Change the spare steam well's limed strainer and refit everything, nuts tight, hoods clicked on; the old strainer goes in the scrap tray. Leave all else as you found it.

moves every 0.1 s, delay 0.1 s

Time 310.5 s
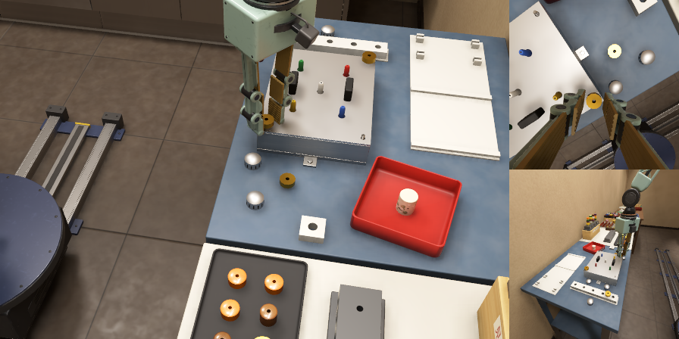C548 R503680440500600500426500433035e440497455

hold
hold
hold
hold
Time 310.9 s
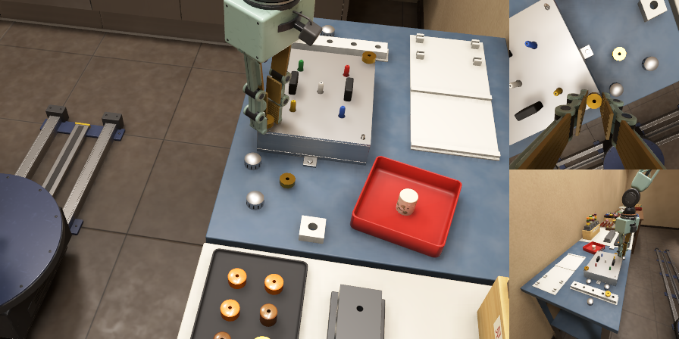C548 R502680440500600500430500429025e440497455

hold
R500500500500517500500
R500500500500533500500
R500500500500541500500
R500500500500541500500
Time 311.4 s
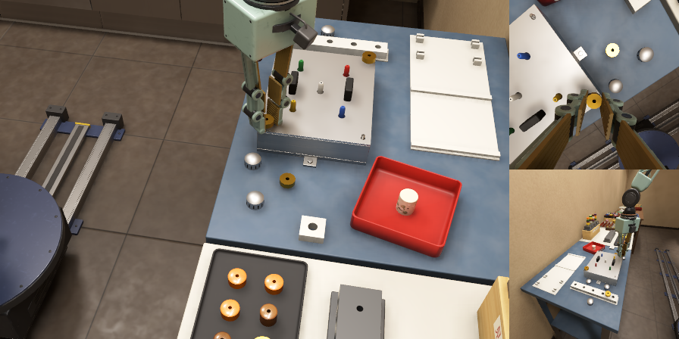C548 R502680440500600500415500447025e440497455

R500500499500541500500
R500500499500541500500
R500500499500542500500
R500500500500541500500
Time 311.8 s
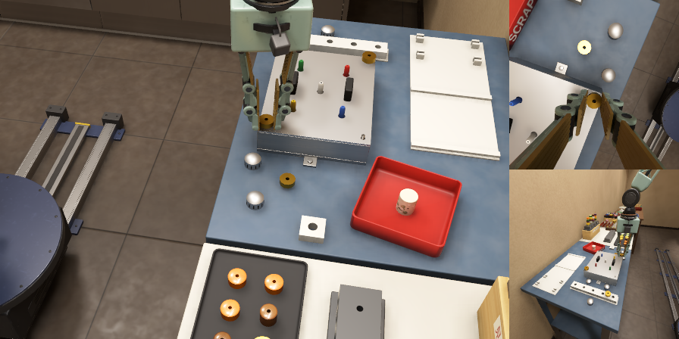C548 R503680440500600500400500504025e440497455

R500500500500541500500
R500500500500541500500
R500500499500542500500
R499500499500541500500
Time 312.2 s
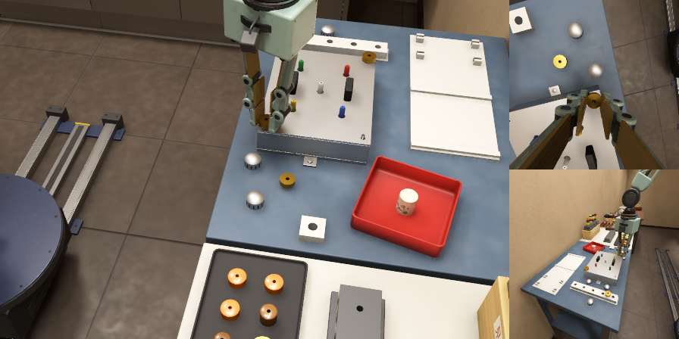C548 R503680440500600500420500560025e440497455

R499500499500541500500
R499500500500541500500
R499500500500541500500
R499500500500542500500
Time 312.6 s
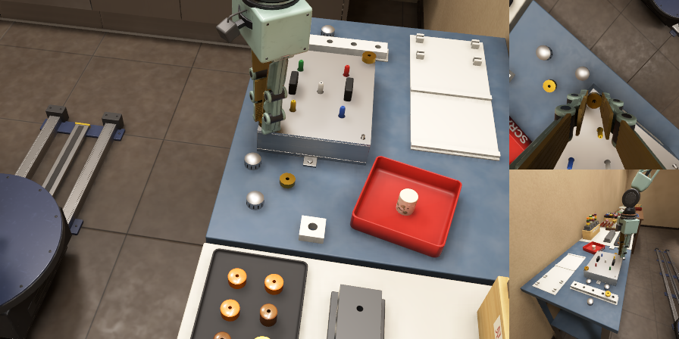C548 R503680440500600500468500595025e440497455

R499500500500542500500
R499500500500541500500
R499500500500541500500
R499500500500542500500
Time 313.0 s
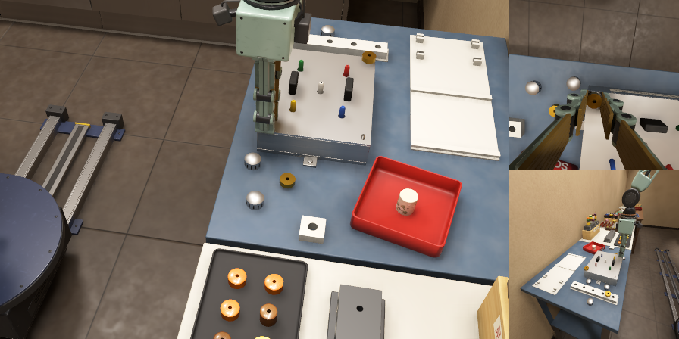C548 R503680440500600500535500594025e440497455

R499500500500541500500
R499500500500541500500
R499500500500541500500
R499500500500542500500
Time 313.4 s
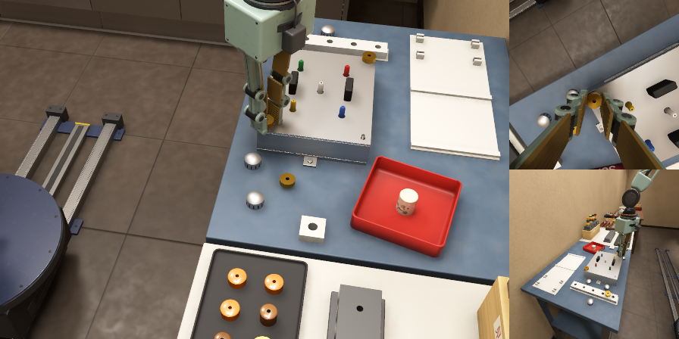C548 R503680440500600500577500563025e440497455

R500500501500542500500
R500500501500541500500
R500500501500541500500
R500500500500541500500
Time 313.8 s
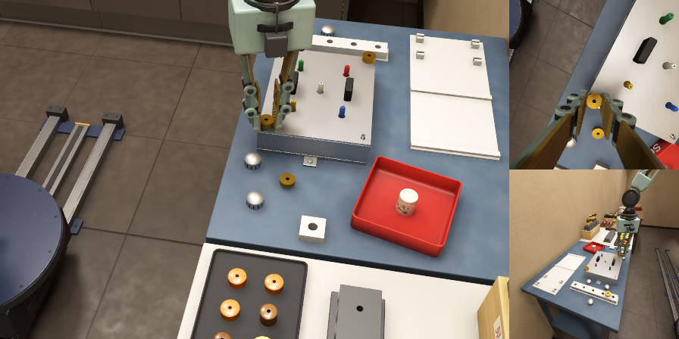C548 R503680440500600500600500508025e440497455

R500500500500541500500
R500500500500541500500
R500500501500541500500
R500500501500542499500
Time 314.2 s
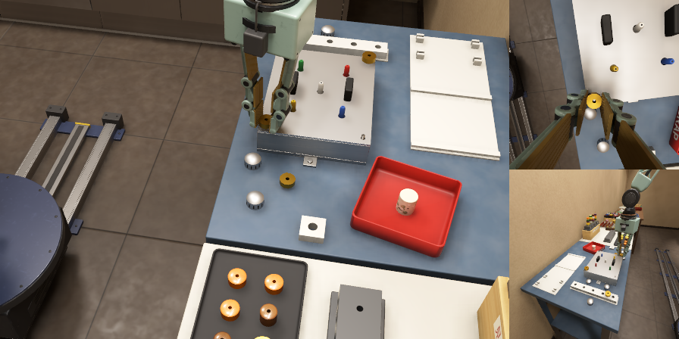C548 R502680440500600500587500450025e440497455

R500500501500542499500
R500500500500541500500
R500500500500541500500
R500500500500541500500
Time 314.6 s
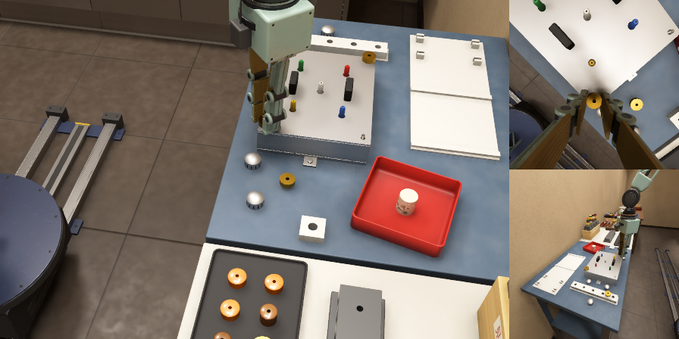C548 R502680440500600500543500409025e440497455

R501500500500531500500
hold
R501500500500503500500
hold
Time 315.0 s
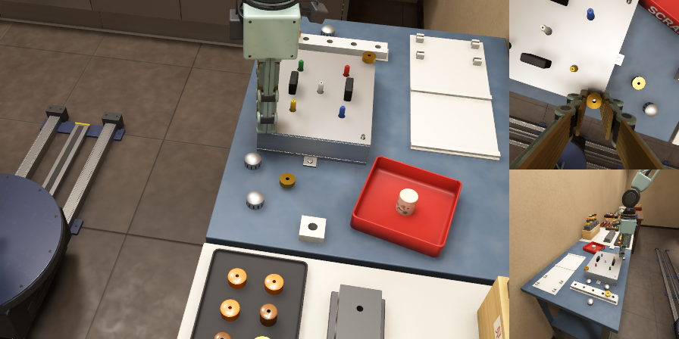C548 R502680440500600500501500400025e440497455

R501500500500500500510
hold
hold
hold
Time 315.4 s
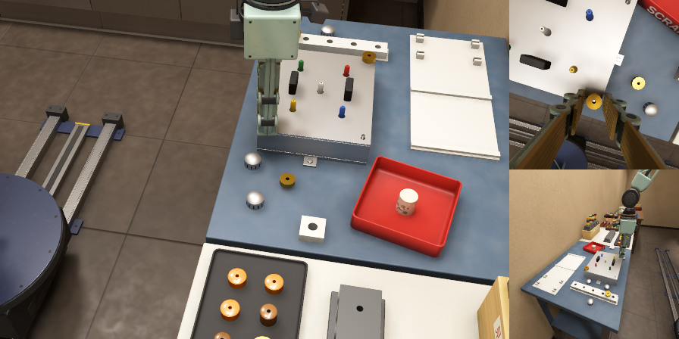C548 R503680440500600500501500400035e440497455

hold
R499500500500489500500
R499500500500473500500
R500500500500462500500
R501500500500459500500
